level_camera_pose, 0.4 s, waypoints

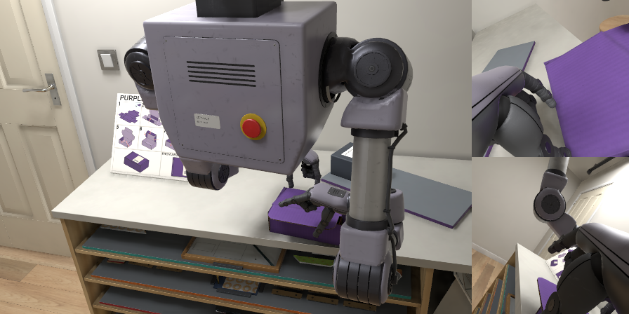R 105 703 975, -61 74 28, -65 -67 35, 72, tips 15 -12 123, 26 105 125, 5 44 74, -11 40 66, -27 38 60. L 142 744 1195, -9 97 -22, -96 -3 29, 37, tips 15 -10 124, 24 -82 126, 5 -44 74, -11 -40 66, -27 -38 60. Base. Camera 829, -4 47 88, 100 9 0
R526676494439574528435433535072t500500500i500500500m500500500r500500500l500500500 L535686549491597478404497529037t500500500i500500500m500500500r500500500l500500500 B500500500

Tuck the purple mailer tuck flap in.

R525676495t500501500 L535687548491597478404497529037i500498500
